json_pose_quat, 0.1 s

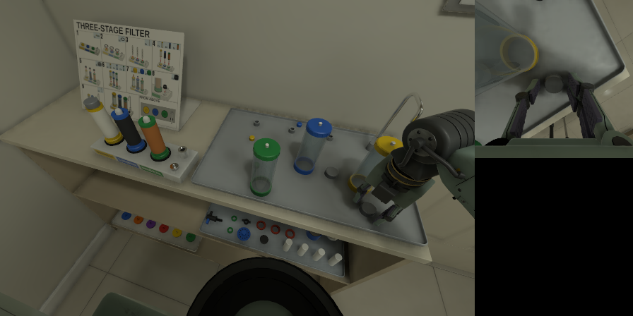R 552 -210 880, 9 -7 -99, -60 -80 0, 50. Base. Head 18 49. Camera 230 24 1326, 62 20 -75, 31 -95 0
{"arm": {"position": [0.552, -0.210, 0.880], "rotation": [0.020, 0.947, -0.315, 0.054], "gripper": 0.050}, "base": [0.000, 0.000, 0.000], "head": [0.313, 0.855]}

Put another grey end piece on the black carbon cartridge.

{"arm": {"position": [0.552, -0.210, 0.875], "rotation": [0.019, 0.947, -0.316, 0.055]}, "head": [0.312, 0.854]}
